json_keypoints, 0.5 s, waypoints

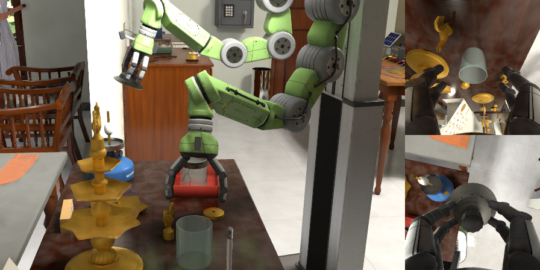R 580 -259 301, 37 -4 -93, 3 -100 6, 57, tips 19 -37 146, 18 36 146, -18 37 146, -18 -37 146. L 529 425 144, 15 36 -92, -94 35 -2, 108, tips 18 62 147, 18 -62 147, -18 -61 147, -18 62 147. Base. Camera 813 1455 633, -26 -92 -30, -96 27 1
{"right": {"points": [536.1, -254.1, 412.8, 579.2, -221.1, 299.1, 581.7, -297.7, 303.7], "thumb": [19.1, -36.9, 146.0], "index": [18.4, 35.9, 146.2], "middle": [-18.4, 36.9, 146.4], "ring": [-18.4, -37.3, 146.3]}, "left": {"points": [511.0, 382.5, 254.3, 469.2, 447.6, 142.5, 589.1, 402.6, 144.8], "thumb": [18.0, 62.3, 146.9], "index": [18.4, -61.8, 147.0], "middle": [-18.4, -61.2, 147.0], "ring": [-18.4, 61.9, 146.7]}, "base": [0.0, 0.0, 0.000]}

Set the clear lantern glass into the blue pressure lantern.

{"right": {"points": [535.9, -254.3, 413.3, 579.2, -228.6, 300.0, 581.2, -290.3, 303.8], "thumb": [18.9, -9.2, 137.8], "index": [21.4, -3.1, 133.2], "middle": [-15.4, -2.1, 133.4], "ring": [-15.4, 1.7, 133.3]}, "left": {"points": [527.9, 401.7, 238.2, 478.8, 464.4, 127.9, 603.1, 433.1, 129.3], "index": [18.4, -61.5, 146.9], "middle": [-18.4, -61.5, 147.0], "ring": [-18.4, 62.2, 146.7]}, "base": [0.1, 0.0, 0.000]}
